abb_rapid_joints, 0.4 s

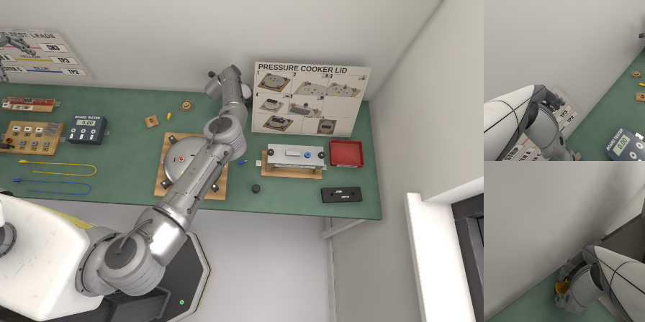R joints 75 27 -94 39 -121 55 -79, 831 -206 18, 15 11 -98, 63 -77 0, 20, tips 15 30 134, 26 66 135, 6 67 135, -11 44 67. L joints 12 80 13 134 73 -88 45, 505 436 359, 0 0 -100, -100 0 0, 104, tips 9 10 133, 25 -112 135, 7 -113 135, -11 -113 131. Torso joints 761. Base. Camera 149 -454 1084, 35 13 -93, 33 -95 -1
T_ROB_R: MoveAbsJ [75.5,26.7,-93.8,38.6,-120.6,54.6,-79.1], vmax, fine, tool0;
T_ROB_R: g_MoveTo 19.9;
T_ROB_R: Set_thumb [15.3,30.4,133.9];
T_ROB_R: Set_index [26.1,66.4,135.5];
T_ROB_R: Set_middle [6.4,66.6,135.0];
T_ROB_R: Set_ring [-10.8,43.6,66.9];
T_ROB_L: MoveAbsJ [11.6,80.4,12.6,134.5,72.9,-87.6,44.7], vmax, fine, tool0;
T_ROB_L: g_MoveTo 103.7;
T_ROB_L: Set_thumb [8.8,9.9,133.1];
T_ROB_L: Set_index [24.9,-112.5,134.8];
T_ROB_L: Set_middle [6.5,-112.5,135.3];
T_ROB_L: Set_ring [-11.3,-113.1,131.3];
Set_torso [761.3];
Set_base [0.0,0.0,0.0];

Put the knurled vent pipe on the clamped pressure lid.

T_ROB_R: MoveAbsJ [75.8,27.0,-93.9,39.4,-120.5,55.0,-78.8], vmax, fine, tool0;
T_ROB_R: g_MoveTo 5.4;
T_ROB_R: Set_thumb [16.2,47.3,128.9];
T_ROB_R: Set_index [24.5,57.8,132.9];
T_ROB_R: Set_middle [5.9,57.9,131.9];
T_ROB_R: Set_ring [-10.8,44.6,62.9];
Set_base [0.1,-0.2,0.0];
